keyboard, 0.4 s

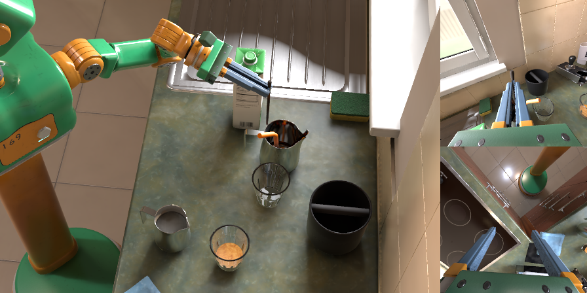R -459 1215 520, 0 100 0, 78 0 63, 80. L 91 1192 933, 88 33 -35, -41 14 -90, 5. Camera 1472, 0 83 55, 100 0 0

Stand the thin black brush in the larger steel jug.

L> d8 f1 w11 k10 q4 l7 x5
